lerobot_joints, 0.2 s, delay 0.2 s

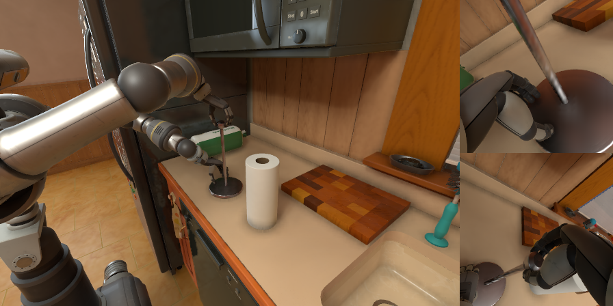R joints 119 14 -106 75 -103 86 -90, 670 -48 1193, 0 -1 -100, 86 -51 0, 26, tips 13 22 104, 18 60 105, 3 60 105, -10 56 103, -23 57 92. L joints 88 19 -106 81 -139 51 -84, 668 -11 936, 8 -22 -97, -99 -9 -7, 46, tips 13 -10 104, 18 -68 106, 3 -69 105, -10 -69 102, -23 -71 91. Torso joints 281. Camera 294 -716 1440, 47 77 -43, 84 -54 -6
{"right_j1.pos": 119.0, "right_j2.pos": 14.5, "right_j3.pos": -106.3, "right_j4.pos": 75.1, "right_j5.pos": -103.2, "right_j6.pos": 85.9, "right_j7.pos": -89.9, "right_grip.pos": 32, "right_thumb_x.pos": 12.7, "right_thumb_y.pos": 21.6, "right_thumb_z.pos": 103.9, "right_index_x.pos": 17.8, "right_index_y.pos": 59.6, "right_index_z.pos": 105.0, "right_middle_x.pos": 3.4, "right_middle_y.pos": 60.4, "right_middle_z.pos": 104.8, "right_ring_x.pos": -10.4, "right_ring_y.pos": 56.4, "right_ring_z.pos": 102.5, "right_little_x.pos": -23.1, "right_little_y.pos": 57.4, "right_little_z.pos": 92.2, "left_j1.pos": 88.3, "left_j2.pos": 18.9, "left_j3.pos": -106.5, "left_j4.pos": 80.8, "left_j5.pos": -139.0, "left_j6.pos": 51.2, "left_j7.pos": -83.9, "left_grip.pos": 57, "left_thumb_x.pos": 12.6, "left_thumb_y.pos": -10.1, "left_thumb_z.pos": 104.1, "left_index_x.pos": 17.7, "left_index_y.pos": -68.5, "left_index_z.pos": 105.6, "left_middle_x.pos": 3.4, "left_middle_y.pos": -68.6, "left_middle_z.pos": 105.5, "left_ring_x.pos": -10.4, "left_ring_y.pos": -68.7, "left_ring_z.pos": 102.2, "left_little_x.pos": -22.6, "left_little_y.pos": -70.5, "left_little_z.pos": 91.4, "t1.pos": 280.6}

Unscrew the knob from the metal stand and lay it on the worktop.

{"right_j1.pos": 115.8, "right_j2.pos": 25.9, "right_j3.pos": -100.3, "right_j4.pos": 82.8, "right_j5.pos": -100.4, "right_j6.pos": 65.7, "right_j7.pos": -128.7, "right_grip.pos": 13, "right_thumb_x.pos": 12.9, "right_thumb_y.pos": 32.5, "right_thumb_z.pos": 101.0, "right_index_x.pos": 17.5, "right_index_y.pos": 51.0, "right_index_z.pos": 103.4, "right_middle_x.pos": 3.0, "right_middle_y.pos": 54.7, "right_middle_z.pos": 103.9, "right_ring_x.pos": -10.4, "right_ring_y.pos": 54.1, "right_ring_z.pos": 102.5, "right_little_x.pos": -23.1, "right_little_y.pos": 55.1, "right_little_z.pos": 92.2, "left_j1.pos": 88.0, "left_j2.pos": 18.9, "left_j3.pos": -106.7, "left_j4.pos": 80.6, "left_j5.pos": -139.7, "left_j6.pos": 51.1, "left_j7.pos": -83.6, "left_grip.pos": 58, "left_thumb_x.pos": 10.6, "left_thumb_y.pos": -9.3, "left_thumb_z.pos": 104.1, "left_index_x.pos": 17.6, "left_index_y.pos": -68.5, "left_index_z.pos": 105.7, "left_middle_x.pos": 3.5, "left_middle_y.pos": -68.1, "left_middle_z.pos": 105.0, "left_ring_x.pos": -10.4, "left_ring_y.pos": -68.5, "left_ring_z.pos": 102.1, "left_little_x.pos": -23.1, "left_little_y.pos": -71.0, "left_little_z.pos": 91.9, "t1.pos": 280.4}
